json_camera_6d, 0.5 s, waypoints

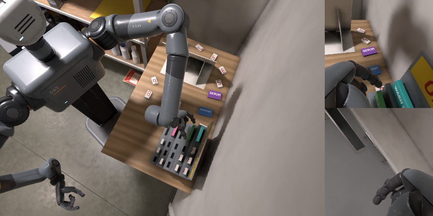R -396 443 938, 93 34 11, -26 86 -43, 23, tips 16 19 123, 26 74 125, 6 44 75, -13 40 67. L 120 96 922, 46 72 52, -41 69 -60, 53, tips 17 1 124, 28 -94 125, 6 -44 74, -13 -40 66. Base. Camera 1145, 0 -31 -95
{"right": {"position": [-0.396, 0.443, 0.938], "rotation": [0.243, -0.372, -0.896, -0.261, 0.864, -0.429], "gripper": 0.023, "thumb": [0.016, 0.019, 0.123], "index": [0.026, 0.074, 0.125], "middle": [0.006, 0.044, 0.075], "ring": [-0.013, 0.040, 0.067]}, "left": {"position": [0.120, 0.096, 0.922], "rotation": [0.790, -0.066, -0.609, -0.407, 0.687, -0.602], "gripper": 0.053, "thumb": [0.017, 0.001, 0.124], "index": [0.028, -0.094, 0.125], "middle": [0.006, -0.044, 0.074], "ring": [-0.013, -0.040, 0.066]}, "base": [0.000, 0.000, 0.000]}

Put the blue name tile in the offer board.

{"right": {"position": [-0.396, 0.443, 0.938], "rotation": [0.244, -0.371, -0.896, -0.262, 0.864, -0.429], "gripper": 0.024, "thumb": [0.016, 0.019, 0.123], "index": [0.025, 0.074, 0.125], "middle": [0.006, 0.044, 0.074], "ring": [-0.013, 0.040, 0.067]}, "left": {"position": [0.167, 0.019, 1.002], "rotation": [0.667, 0.476, -0.573, -0.745, 0.427, -0.512], "gripper": 0.063, "thumb": [0.017, 0.007, 0.124], "index": [0.029, -0.099, 0.125], "middle": [0.006, -0.043, 0.075], "ring": [-0.013, -0.040, 0.067]}, "base": [0.000, 0.000, 0.000]}
